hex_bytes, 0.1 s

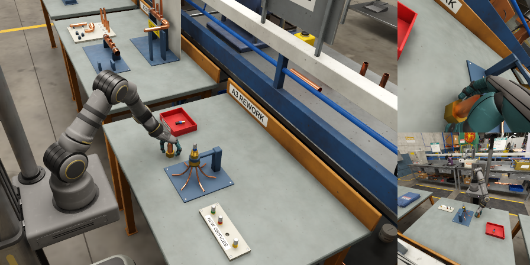R -93 1003 1109, 0 100 0, 98 0 -18, 43, tips 13 11 104, 20 67 106, 5 67 105. Base. Camera 1024, 2 63 78, 100 -3 0

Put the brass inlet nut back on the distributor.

80080080080080080079B7FF81A800800800800800800800800800800
